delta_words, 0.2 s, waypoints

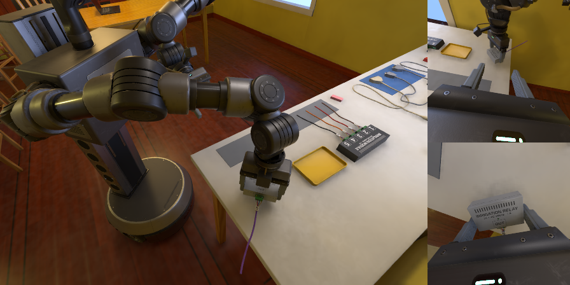R 107 505 296, -2 100 -4, 95 1 -31, 90. L -31 355 476, 53 41 -74, -83 8 -55, 60. Camera 556, -3 72 69, 100 5 0

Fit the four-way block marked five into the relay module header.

R down 24 near 1 ccw 2 close 10 L right 0
